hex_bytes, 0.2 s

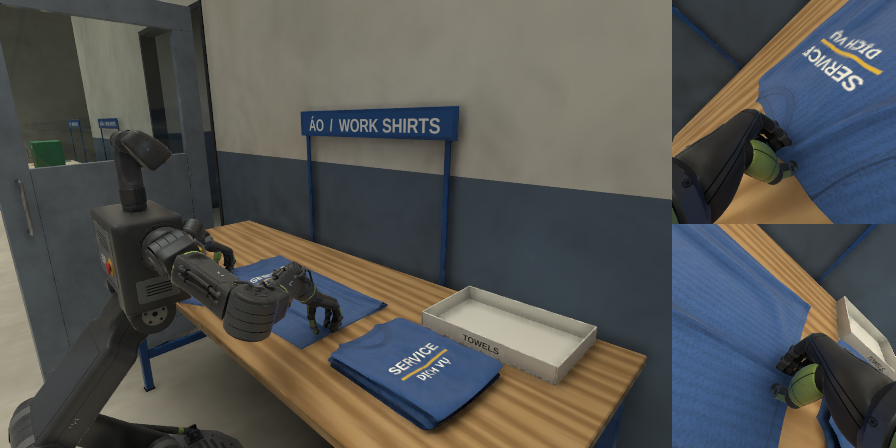R -56 603 1067, 1 100 1, 77 -1 64, 21, tips 15 26 124, 21 61 126, 4 63 125, -12 64 121, -28 66 109. L -462 603 1535, 1 100 1, -76 1 -65, 23, tips 15 -24 125, 21 -62 126, 4 -63 125, -12 -62 122, -28 -65 109. Base. Camera 619, -1 26 96, 100 3 0

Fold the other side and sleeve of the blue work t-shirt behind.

7FF823806800800800E118008008008007E18068007D67FF8007D880080C7CB8008017DF7FE800800800E008017D980280082D8018008278018008308007FF829800800800800
